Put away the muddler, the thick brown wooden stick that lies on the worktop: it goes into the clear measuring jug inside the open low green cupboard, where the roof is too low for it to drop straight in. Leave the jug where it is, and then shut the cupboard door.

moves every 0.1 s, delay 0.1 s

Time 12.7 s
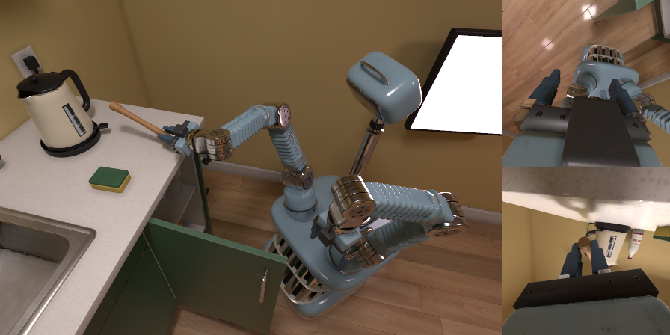C546 R438643423411519542468540414021e534648467 L558671337500600500447500585094e629648352

R543497496532466499500
R550505497530466495500
R557512498531465492500
R561521500532468488500
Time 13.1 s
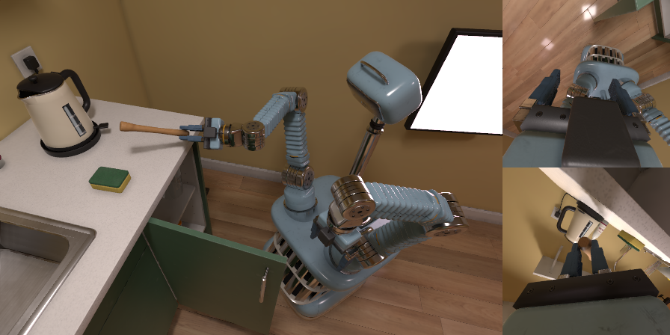C546 R453643422401509508501572431021e549650486 L558671337500600500447500585094e629648351

R560528504534473486500
R547535509538483485500
R529539516541494487500
R504541522544505491500
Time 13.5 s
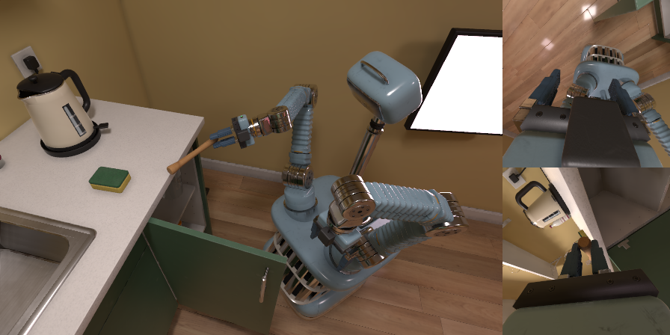C546 R476654424406529480533592479021e562658505 L559671337500600500447500585094e629648351

R483537527543513496500
R471531527537517500500
R470524524530516503500
R477516518521513503500
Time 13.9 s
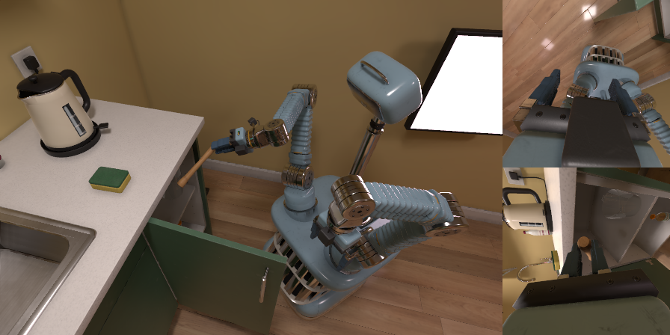C546 R470670434409537517540586530021e557652495 L558671337500600500447500585094e629648351

R484510512514509502500
R492503506507505502500
hold
R501499501
